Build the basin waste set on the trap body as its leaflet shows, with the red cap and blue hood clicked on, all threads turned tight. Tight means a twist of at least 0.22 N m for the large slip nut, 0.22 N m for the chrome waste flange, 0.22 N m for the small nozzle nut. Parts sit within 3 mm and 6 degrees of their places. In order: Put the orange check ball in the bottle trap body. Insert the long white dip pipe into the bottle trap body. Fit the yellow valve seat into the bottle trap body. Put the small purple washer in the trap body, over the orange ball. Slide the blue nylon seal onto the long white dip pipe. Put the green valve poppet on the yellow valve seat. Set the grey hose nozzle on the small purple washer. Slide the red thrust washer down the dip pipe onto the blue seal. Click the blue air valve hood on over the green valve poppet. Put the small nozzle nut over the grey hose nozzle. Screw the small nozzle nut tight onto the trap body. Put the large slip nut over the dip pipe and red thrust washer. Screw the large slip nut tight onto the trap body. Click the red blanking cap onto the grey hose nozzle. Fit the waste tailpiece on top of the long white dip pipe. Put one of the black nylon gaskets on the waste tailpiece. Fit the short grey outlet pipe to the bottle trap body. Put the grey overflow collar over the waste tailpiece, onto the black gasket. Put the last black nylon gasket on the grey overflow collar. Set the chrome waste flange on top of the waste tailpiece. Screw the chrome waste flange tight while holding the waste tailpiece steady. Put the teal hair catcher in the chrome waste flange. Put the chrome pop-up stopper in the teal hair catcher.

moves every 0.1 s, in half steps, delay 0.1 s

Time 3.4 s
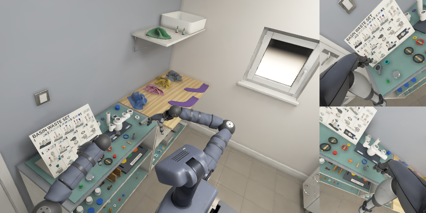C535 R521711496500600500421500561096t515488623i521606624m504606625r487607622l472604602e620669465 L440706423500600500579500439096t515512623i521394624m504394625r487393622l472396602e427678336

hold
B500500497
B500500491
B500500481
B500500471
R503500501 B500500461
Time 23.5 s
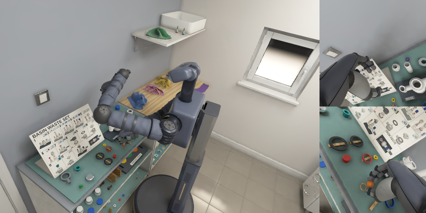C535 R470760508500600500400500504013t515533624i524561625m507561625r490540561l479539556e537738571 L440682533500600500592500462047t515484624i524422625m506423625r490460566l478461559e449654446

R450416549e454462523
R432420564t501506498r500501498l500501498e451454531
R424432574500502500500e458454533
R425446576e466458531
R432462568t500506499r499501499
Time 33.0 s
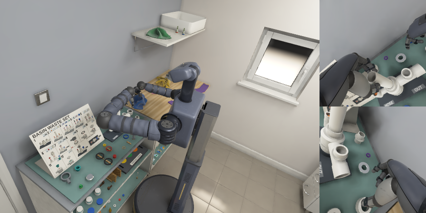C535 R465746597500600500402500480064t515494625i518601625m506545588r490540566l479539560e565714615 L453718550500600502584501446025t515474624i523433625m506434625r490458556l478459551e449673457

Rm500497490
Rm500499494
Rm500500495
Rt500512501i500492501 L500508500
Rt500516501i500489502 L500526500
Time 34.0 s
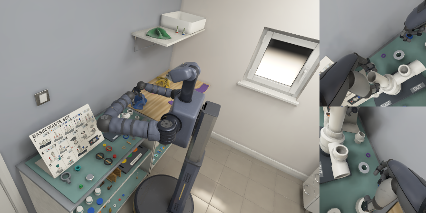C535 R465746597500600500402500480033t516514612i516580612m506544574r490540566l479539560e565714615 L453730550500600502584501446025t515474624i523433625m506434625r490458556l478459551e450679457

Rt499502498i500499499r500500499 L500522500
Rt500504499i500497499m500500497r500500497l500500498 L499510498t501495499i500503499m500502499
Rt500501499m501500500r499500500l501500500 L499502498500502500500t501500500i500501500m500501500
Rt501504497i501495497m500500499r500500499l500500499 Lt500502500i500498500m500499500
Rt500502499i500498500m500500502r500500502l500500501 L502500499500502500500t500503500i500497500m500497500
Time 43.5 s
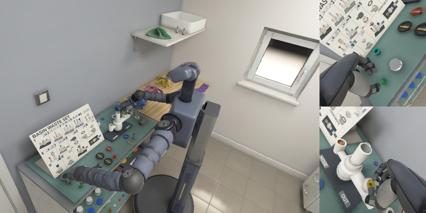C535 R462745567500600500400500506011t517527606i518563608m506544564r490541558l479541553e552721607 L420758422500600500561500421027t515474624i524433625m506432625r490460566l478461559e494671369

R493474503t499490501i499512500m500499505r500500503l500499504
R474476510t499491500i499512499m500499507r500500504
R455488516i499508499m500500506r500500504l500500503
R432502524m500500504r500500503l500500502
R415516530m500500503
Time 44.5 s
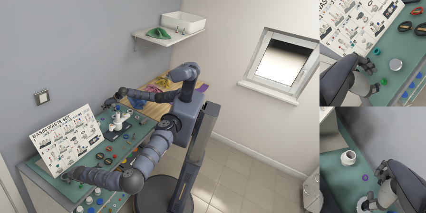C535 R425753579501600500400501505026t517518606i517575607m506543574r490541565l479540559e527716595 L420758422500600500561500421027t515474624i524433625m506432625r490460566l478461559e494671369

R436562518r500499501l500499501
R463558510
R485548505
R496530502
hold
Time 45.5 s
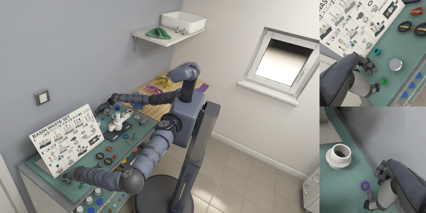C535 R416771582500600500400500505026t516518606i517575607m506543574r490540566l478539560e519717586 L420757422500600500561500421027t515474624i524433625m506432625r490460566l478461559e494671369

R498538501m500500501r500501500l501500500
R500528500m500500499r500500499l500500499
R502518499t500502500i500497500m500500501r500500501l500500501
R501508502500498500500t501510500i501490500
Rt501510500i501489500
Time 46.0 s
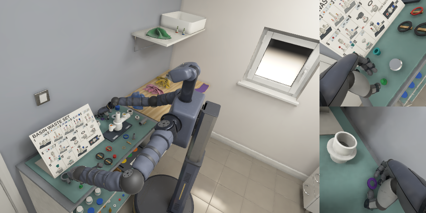C535 R416777582500600500400500504019t516523606i517570607m506543574r490540566l479539560e519718584 L420757422500600500561500421027t515474624i524433625m506432625r490460566l478461559e494671369

Rt501510500i501495500
R502502499500502500500t500501500i500500499l500500499
Rt500499498i501497498m500500498r500500498l500500498
Ri501495498m500500497r500500497l501500497
Rt501501499i501494499m500500497r500500497
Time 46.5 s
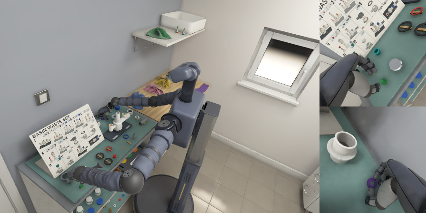C535 R416777582500600500400500505014t517525606i518565607m506543573r490540565l479539558e519718584 L420758422500600500561500421027t515474624i524433625m506432625r490460566l478461559e494671369

Rm500500497r500500497l501500497
R500500500m500500497r500500497
R500494500t500502499m500500497r500500497l500500498e500494509
R500486500m500500497r500500497l500500498
R501470502
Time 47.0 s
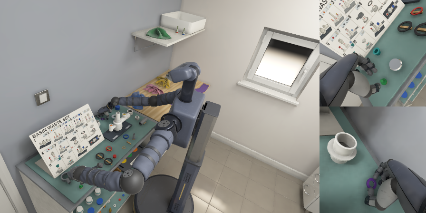C535 R416776582500600500400500505013t518526607i518565608m506543569r490540561l479539555e519717584 L420758422500600500561500421027t515474624i524433625m506432625r490460566l478461559e494671369

R499454498m500500497r500501498l500501498
R501436493500498500500
R502420486500494500500
R507408468500492500500m500501499r499501499l500501499
R515406447500492500500
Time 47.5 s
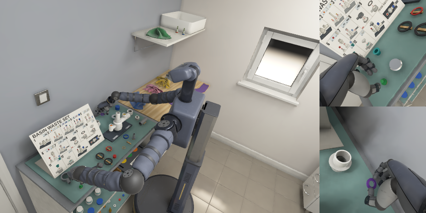C535 R417757578500600500400500501013t518526607i518565608m506544565r490541558l479540553e520714590 L420757422500600500561500421027t515474624i524433625m506432625r490460566l478461559e494671369

R525416425500492500500
R535432409499492498500
R545454400499490498500
R552470397499490498500e503510492
R561482397499490498500
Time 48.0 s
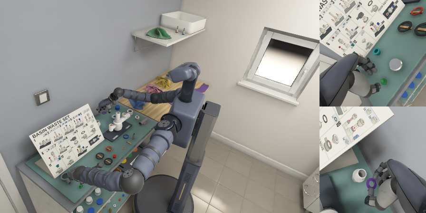C535 R427741554499600500400499493014t518526607i518565608m506544565r490541558l478541552e521715590 L420757422500600500561500421027t515474624i524433625m506432625r490460566l478461559e494671369

R564492405499492498500
R560506420499494498500
R553516438499494498500
R536526464
R519532483
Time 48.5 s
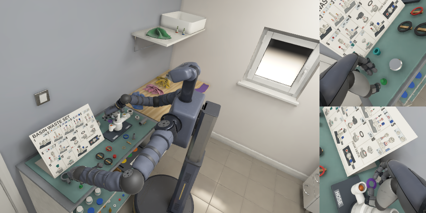C535 R442743535500600500401500488014t518526607i518565608m506544565r490541558l478541552e525721587 L420758422500600500561500421027t515474624i524433625m506432625r490460566l478461559e494671369

R506522495500498500500
hold
hold
R500500500
hold
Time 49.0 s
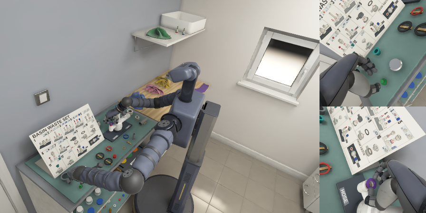C535 R443746534500600500401500487014t518526607i518565608m506544565r490541558l478541552e526723587 L420758422500600500561500421027t515474624i524433625m506432625r490460566l478461559e494671369

R500506500
R498512501
R497514499
R499512498
hold
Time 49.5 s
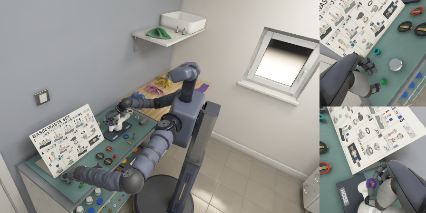C535 R442748534500600500401500487014t518526607i518565608m506544565r490541558l478541552e526723586 L420758422500600500561500421027t515474624i524433625m506432625r490460566l478461559e494671369

hold
R501500502
hold
Rt499501499i500497498r500501500
R500500500500502500500i500499500
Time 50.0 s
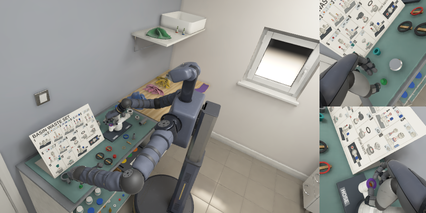C535 R442749534500600500401500487014t518526607i518565608m506544565r490542558l478541552e527724586 L420757422500600500561500421027t515474624i524433625m506432625r490460566l478461559e494671369

Rt500499500i500501500r500499500
R500500500500502500500t500497500i500502500r500499500
R500498500500504500500t500496501i500504500
R502488499t499495500i499507500m500499504r500500502l500499502
R502476499m500500506l501498503
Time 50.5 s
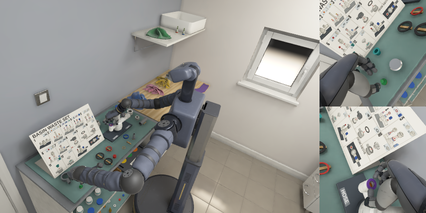C535 R442748534500600500401500490020t517522607i517570608m506544566r490541558l478541553e526724586 L420758422500600500561500421027t515474624i524433625m506432625r490460566l478461559e494671369

R500472500m500499507r500499506l500499505
R501474502m500500505
R500482500m500500503r500500504l500500503
Rm500500502r500500502
Rr500500502l501500502
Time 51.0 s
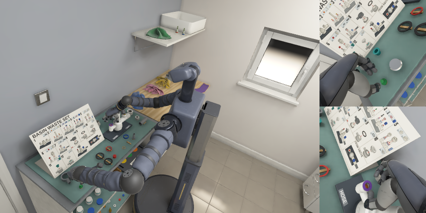C535 R442742534500600500401500490023t516520606i517573608m506544573r490540565l478539558e524722586 L420758422500600500561500421027t515474624i524433625m506432625r490460566l478461559e494671369

hold
hold
Rt501499503i500504505m500500504
Rt502491513i501514514m499505523
Rt501479517i501525516m498528544
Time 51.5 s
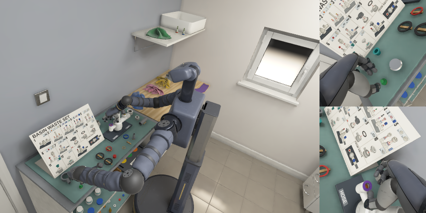C535 R442742534500600500401500489028t517518611i516579615m506543582r490540566l479539559e524722586 L420757422500600500561500421027t515474624i524433625m506432625r490460566l478461559e494671369

Rt500472512i504527509m499552543
Rt499477504i506514503m499555526
Rt498488499i506506499m502533506
Rm502516500
hold
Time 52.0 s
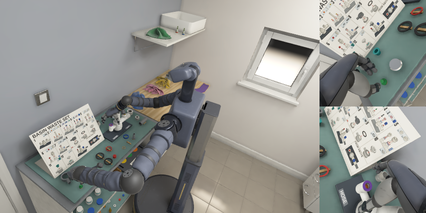C535 R442742534500600500401500489096t516489623i523605624m506602625r490540566l479539559e524722586 L420758422500600500561500421027t515474624i524433625m506432625r490460566l478461559e494671369

Rt499499500
Rt499503501i500497501m500498500
R509492496500496500500t499516501i500486501m500489500
R523482487500492500500t500516501i500484501m500488500
R537464481500484500500t500513500i500488500m500488500
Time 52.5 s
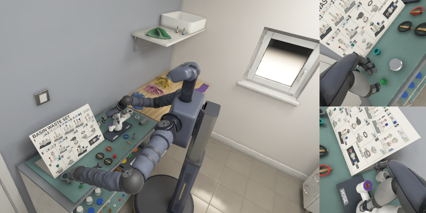C535 R444741533500600500401500487084t515498624i524596626m506599625r490540566l479539559e525722586 L420758422500600500561500421027t515474624i524433625m506432625r490460566l478461559e494671369

R546446477500476500500m500488500
R556446483500470500500t500506500i500495500m500494500e504480529
R566462494500466500500i500495500m500495500
R570494510499464498500t500504500i500499500m500499500
R570528519499462498500t500501500i500499500
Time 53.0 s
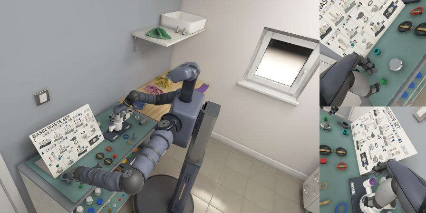C535 R460731530499600500409500459061t515510624i524585625m506586625r490540566l479539559e529719595 L420758422500600500561500421027t515474624i524433625m506432625r490460566l478461559e494671369

R558564522499458498500t500502500i500498500m500499500
R547592520499456498500t500501500i500499500
R531598515500462500500t500500501i500499500m500498500
R517592508500470500500t500499500
R506578504499480498500
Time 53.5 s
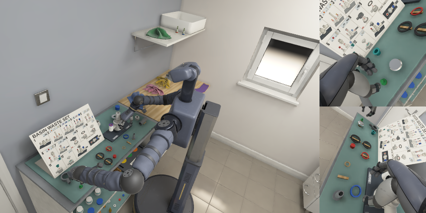C535 R472753535500600500429500430059t515510625i524584625m506584625r490540566l479539559e546723602 L420757422500600500561500421027t515474624i524433625m506432625r490460566l478461559e494671369

R501558502500490500500
R503534501
R501512502
R500502500
hold
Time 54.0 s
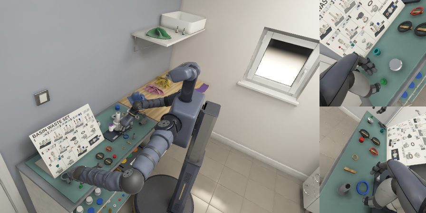C535 R472761535500600500432500427059t515510624i524584625m506584625r490540566l479539559e549725601 L420757422500600500561500421027t515474624i524433625m506432625r490460566l478461559e494671369

hold
R500516500
R498536501t500502500i500498500m500499500
R498546501t500504500m500498500r500500499
R498542501t500501500i500499500m500499500r500501500
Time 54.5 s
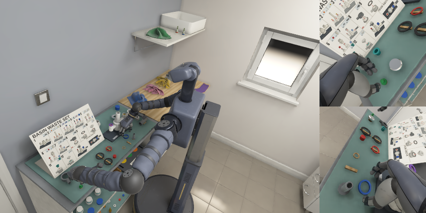C535 R471768535500600500432500427056t515511624i524582625m506583625r490540566l479539559e550727600 L420757422500600500561500421027t515474624i524433625m506432625r490460566l478461559e494671369

R500532500t500503500i500498500m500498500r500500499
R500520500t500501500i500499500m500499500r500500501
R501510502500498500500t500509500i500491500m500491500
Rt500511500i500488500m500488500
Rt500511500i500488500m500488500
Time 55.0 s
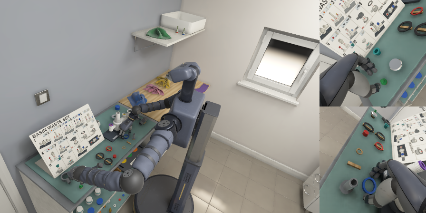C535 R471772535500600500433500426042t515519624i524574625m506576626r490540566l479539560e551728599 L420757422500600500561500421027t515474624i524433625m506432625r490460566l478461559e494671369

Rt500501500i500499500m500499500r500500499
Rt500503499i500500499m500502499r500500497l500500498
hold
Rt500506499i499496499m500497499r500500497l500500497
Rr500500497
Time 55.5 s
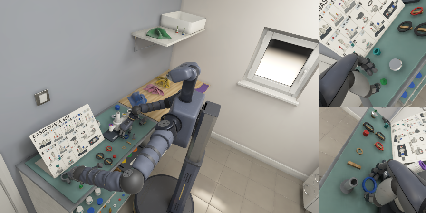C535 R471772535500600500433500426039t515520624i524574625m506574625r490540563l479539557e551728599 L420757422500600500561500421027t515474624i524433625m506432625r490460566l478461559e494671369

R500502500l500500498
R500496500i500496500m500498500r500501498l500501498
R500488500
R500472500498502501500r500501499
R500456500
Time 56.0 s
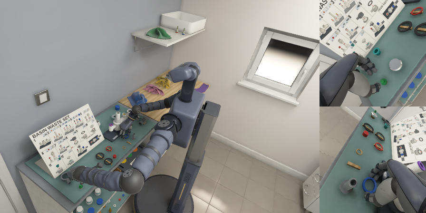C535 R471770535500600500432500426038t515520624i524573625m506573625r490541561l478540555e551727600 L420758422500600500561500421027t515474624i524433625m506432625r490460566l478461559e494671369

R501436502500506500500
R501414502500510500500
R502394504500516500500
R502378508502520499500
R498372514501522497500
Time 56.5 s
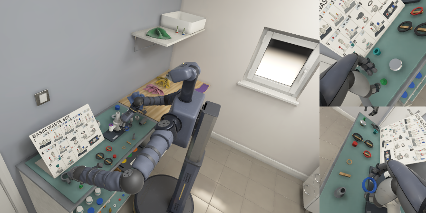C535 R472745536499600500424500435038t515520624i524573625m506573625r490541560l478540555e545721603 L420757422500600500561500421027t515474624i524433625m506432625r490460566l478461559e494671369

R490374522499522498500
R473394532500520500500
R450418545500518500500t502506500
R434452548499516498500
R425482543499514498500
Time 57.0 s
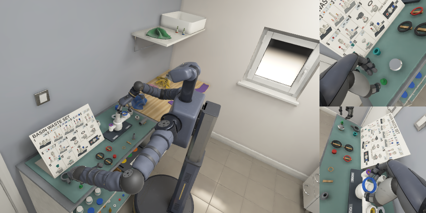C535 R464720544500600500414500449038t515520624i524573625m506573625r490541560l478540555e535712606 L420757422500600500561500421027t515474624i524433625m506432625r490460566l478461559e494671369

R442510531500510500500
R466528518
R487528506501502502500
R496512502
hold
